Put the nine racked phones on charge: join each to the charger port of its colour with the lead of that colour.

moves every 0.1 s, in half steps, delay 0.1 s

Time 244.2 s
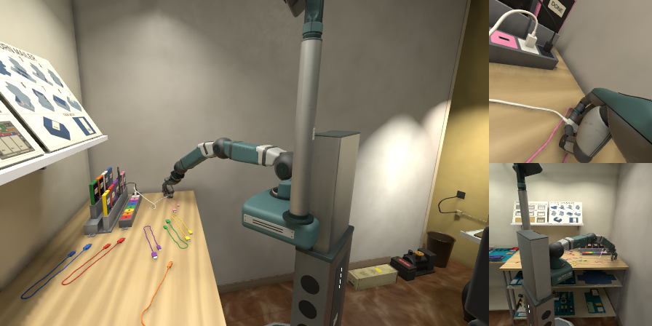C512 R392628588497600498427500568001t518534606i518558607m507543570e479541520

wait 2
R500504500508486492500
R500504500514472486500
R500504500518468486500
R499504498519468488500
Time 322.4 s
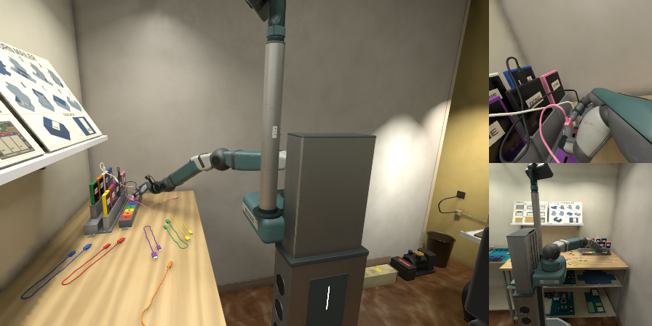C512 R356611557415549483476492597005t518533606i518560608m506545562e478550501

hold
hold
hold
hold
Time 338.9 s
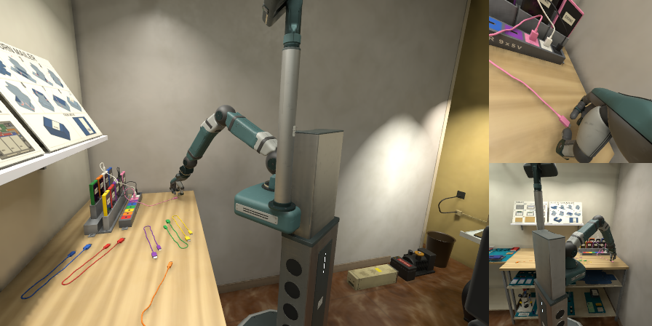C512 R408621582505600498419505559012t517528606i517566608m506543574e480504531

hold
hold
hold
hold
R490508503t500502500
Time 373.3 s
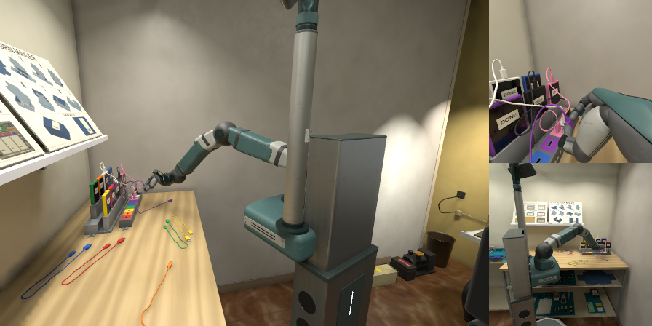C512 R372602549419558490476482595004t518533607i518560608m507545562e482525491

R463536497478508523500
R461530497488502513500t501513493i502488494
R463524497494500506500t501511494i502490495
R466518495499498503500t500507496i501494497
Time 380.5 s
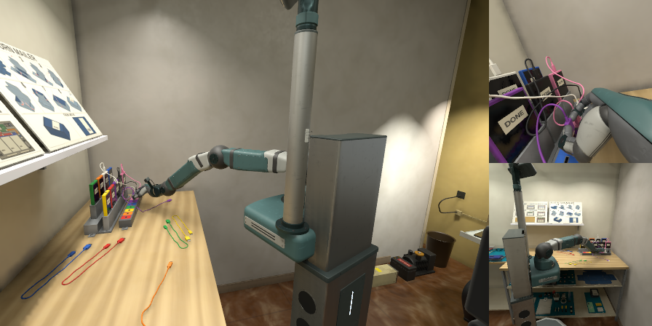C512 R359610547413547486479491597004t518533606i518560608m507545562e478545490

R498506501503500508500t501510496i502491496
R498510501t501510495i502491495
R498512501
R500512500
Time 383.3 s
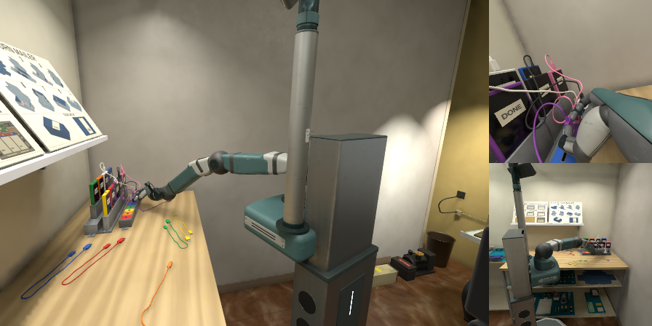C512 R358613547411544486479488597004t518534607i518560608m507545562e478551490

hold
hold
hold
hold
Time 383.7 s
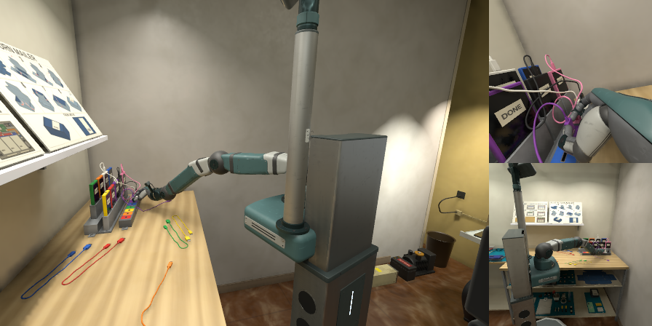C512 R358613547411544486479488597004t518534607i518560608m507545562e478551490

hold
R500514500
R498518501t503523486i505479486
R498522501t503523485
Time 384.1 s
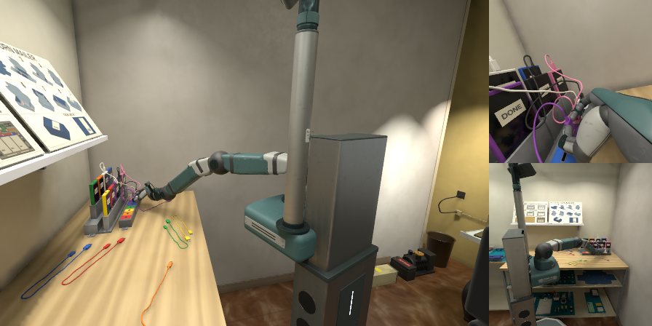C512 R358614547411543486479488597004t518534607i518560608m507545562e478552490

R497524499
R497528499
R497528499
R496524499
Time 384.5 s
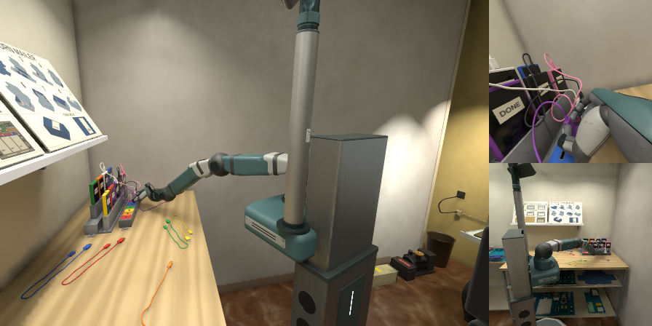C512 R358615547411543486479488597004t520534606i518560608m507545562e478554490

R497522499
hold
hold
R497512499
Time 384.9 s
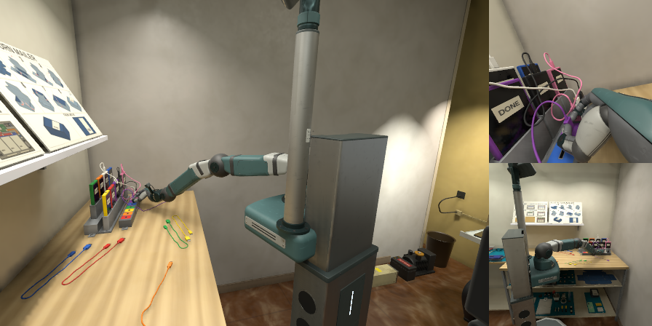C512 R358615547411543486479488597004t520534606i518560608m507545562e478554490

R498504501
R498498501
R498492501t500518490i503483490
R498492501t500506497i501494497
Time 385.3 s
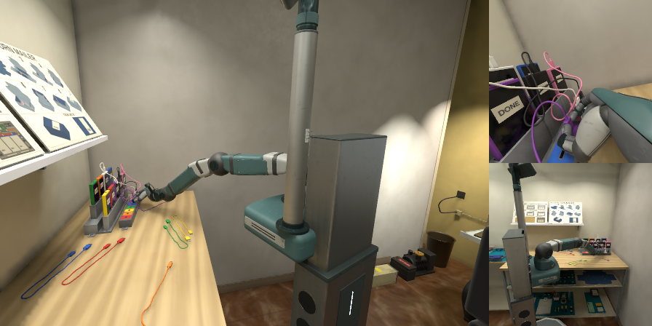C512 R358615547411544486479489597004t520534606i518560608m507545562e478552490

R498492501t501499500i500501500
Rt501497500i499504500
Rt501496500i499505500
Ri499504500
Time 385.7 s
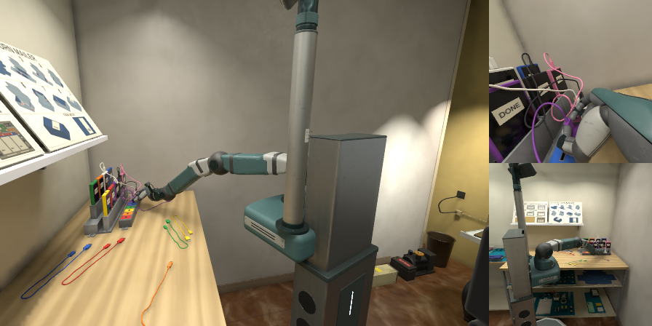C512 R358614547411544486479489597008t520531607i518562608m507545562e478551490

hold
hold
R502500499t499496500i499506500m500499502
R513490502t498496500m500499507
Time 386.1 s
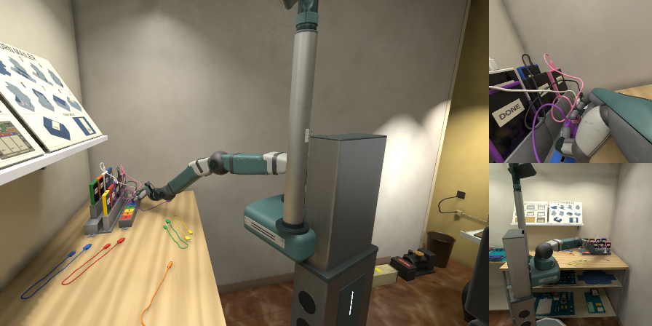C512 R358614547411544486479489597011t520529607i517565608m507545563e478551490

R527478503500502500500m500499508
R536470504500502500500t498499500i500500499m500499507
R537470503500502500500m500500505
R536472504500502500500m500500504
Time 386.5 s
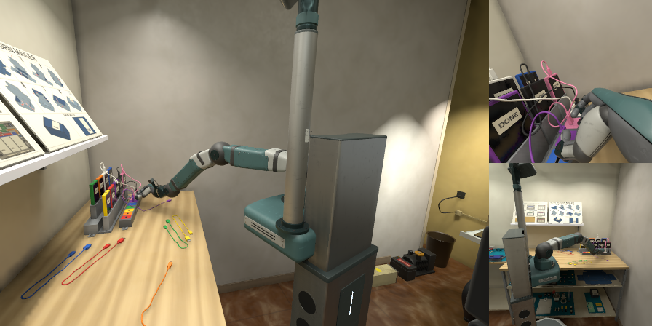C512 R365609548411544488481489598016t517525607i517569608m507543572e479539491

R531476504500502500500
R518484502
hold
R500502500
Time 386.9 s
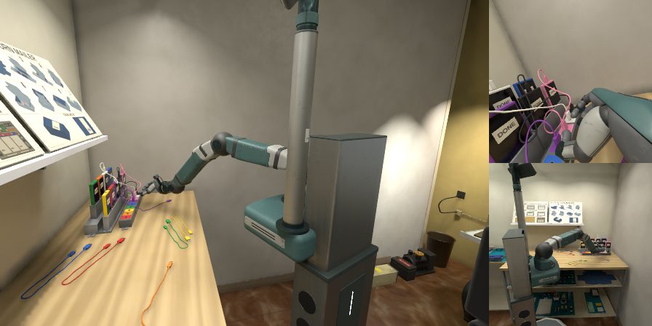C512 R370605549411544489483488598016t517525607i517569607m507544574e480532491

hold
R503500501501500497500t500501499
R512500509508498487500t500504499i500496499m500500499
R524502519516494473500t500502500i500497500m499500500
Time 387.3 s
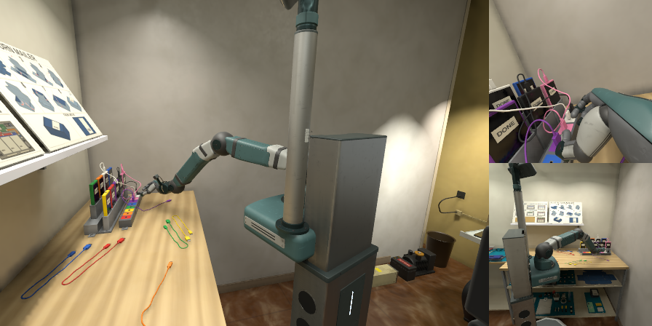C512 R371606550413548490481487597014t517526606i517568607m507544574e481531492

R533500526522490462500t500505498i501495498m500500499
R539502531526488454500t500499500i500500501m500500501
R541504532525484453500t501504499i501496499m500500499
R541504530523482451500t500498501i500501501m500500501
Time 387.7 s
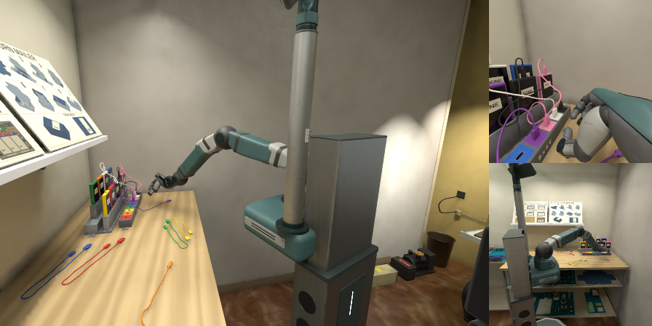C512 R378607555429571494470478593010t517529605i518565607m506543574e484526493

R541504532521480452500t500499501
R541504530521476452500
R542506527520474455500
R542508527518472455500
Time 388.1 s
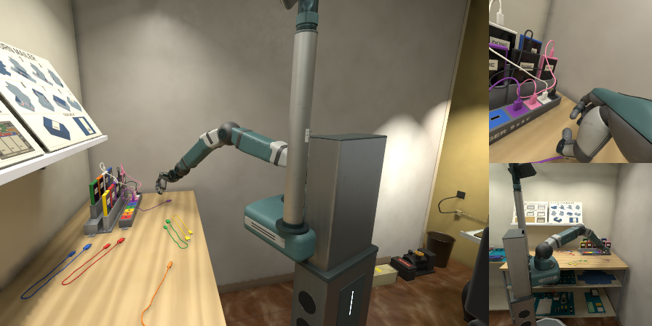C512 R389609562463593499445479581011t517528606i518565607m506543574e487521496

R542508527515470454500
R542510527514468457500
R538520522510472462500
R531530516506476470500
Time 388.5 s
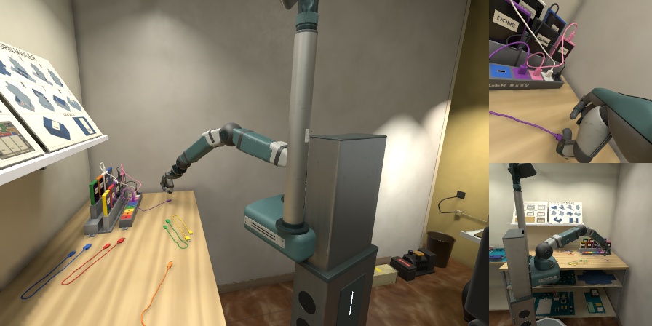C512 R398611567490599504426490566011t517528606i518565607m506543574e488523499

R519542510504484482500
R508546505
R503530501
R500510500
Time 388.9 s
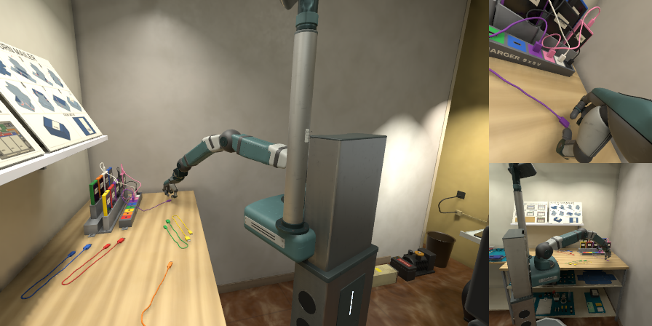C512 R402620569502600505419498559011t517528606i518565607m506543574e488530501

hold
hold
hold
R490508508t500501500i500499500
R479518514t500504499i500497499m500500498
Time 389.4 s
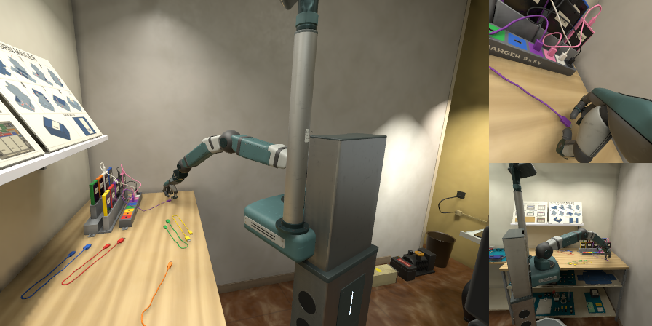C512 R402621569501600505419498559011t517528606i518565607m506543574e488531501

R479524512t500501500i500499500m499500500
R484524510t500503499i500498499m500500498
R493524505503500501500t500499500i500500501m500500501
R498524501t500502499i500498499m500500499
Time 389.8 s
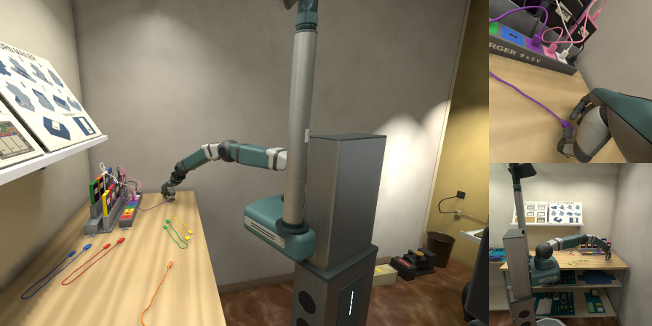C512 R398626572501600505419498559008t517531606i518564607m506543573e486544502

R500514500t500501501i500499501m500500501
R500504500500500500500t500501500i500499500
Rt501503499i501497499m500500498
Rt501504499i501496499m500500497
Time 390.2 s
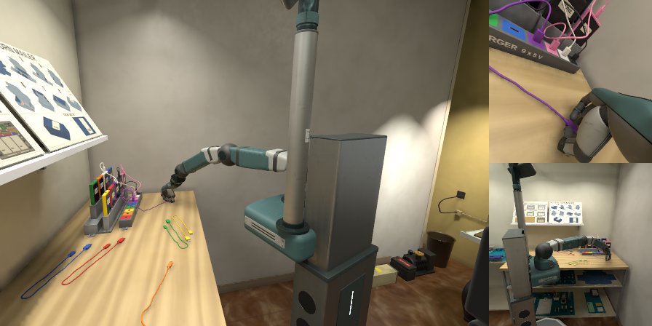C512 R397628572501600506419497559006t517531606i518563607m506543573e486545502

Rm500500497
Rm500500497
Rt500502500i500498500m500500497
Rm500500497
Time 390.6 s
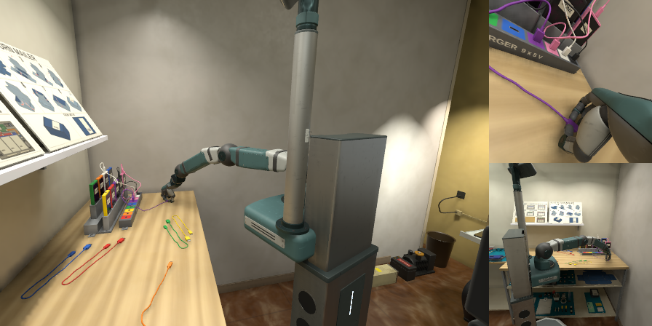C512 R397628572501600506419497559002t518535605i519560606m506543569e486545502

Rt500502500i500497500m500500497
Rm500500497
Rt500503499m500500497
Ri500497499m500500497
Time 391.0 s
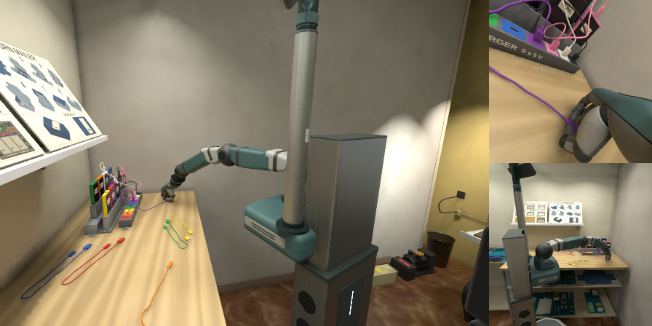C512 R397628572501600506419497559001t518535605i519559607m506543566e486545502

R502502499m500501498
R501500502
R501500502
hold
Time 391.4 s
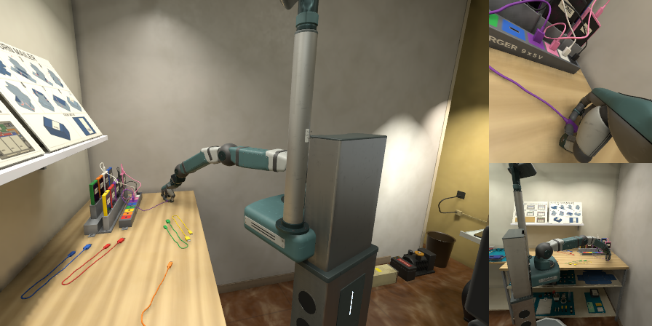C512 R397628572501600506419497559001t518535605i518559607m506544563e486545502

hold
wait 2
R502502499t500506497i501493497
R502504499t501511495i502489495m500500501
R500504500t501513494i502487494m500501500
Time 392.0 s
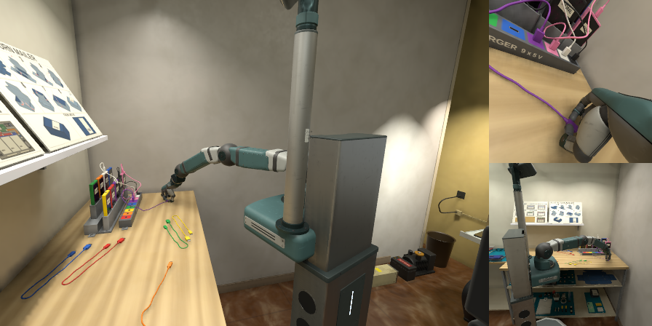C512 R397628572501600506419497559001t518536605i518559607m506544563e486545502

Ri503487493
Rt502514493
hold
hold
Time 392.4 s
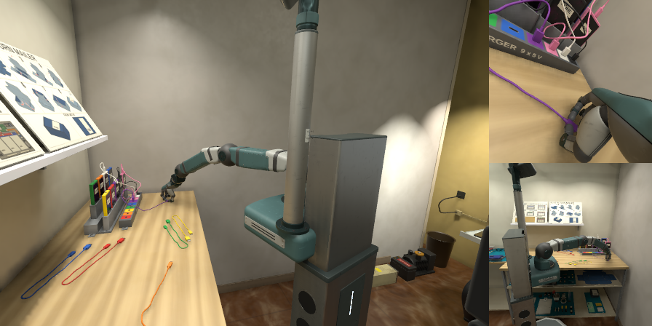C512 R397627572501600506419497559001t518536606i521558607m506545563e486545502

R500482500
R499458498500500500500
R495434493500504506500
R489428487498510513500
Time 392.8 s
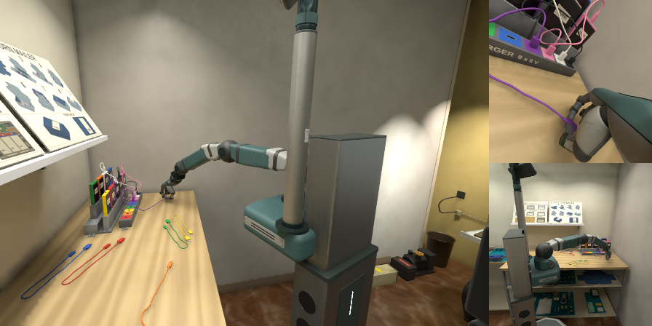C512 R397620571499600506420496560000t518536606i522558608m506545563e487537501

R480434475494520524500
R474444463490526536500
R468448454488528543500
R468450452485528546500
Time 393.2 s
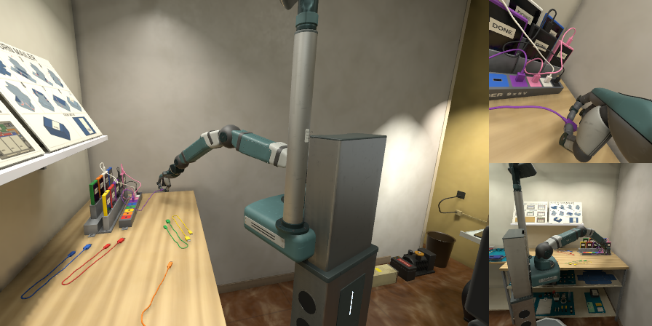C512 R391607564475597502434482573000t518536606i522558608m506545563e488521497

R470456451483526547500
R469456450481522547500
R468456448479520548500
R470458447477518549500
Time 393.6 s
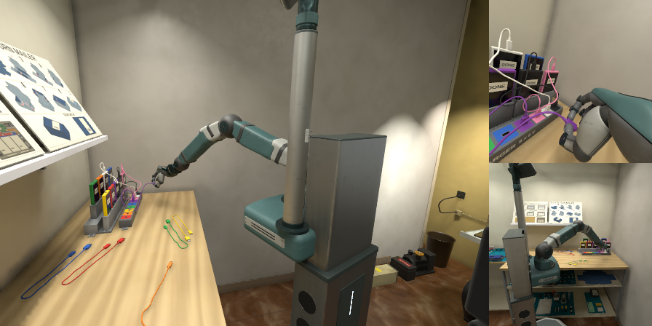C512 R384597555447585497454474585000t518536606i522558608m506545563e488514493

R471458449475516549500
R470460447473512550500
R470460447473510550500
R472462446471506549500
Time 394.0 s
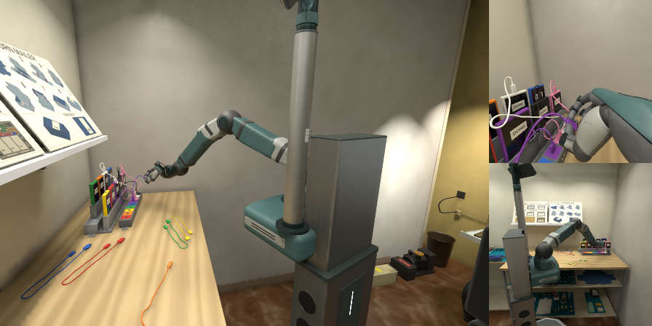C512 R376586542417555490475478594000t518536606i522558608m506545563e486510487

R473462448471504549500
R473462448470502547500
R473464448469498545500
R472468451470496541500
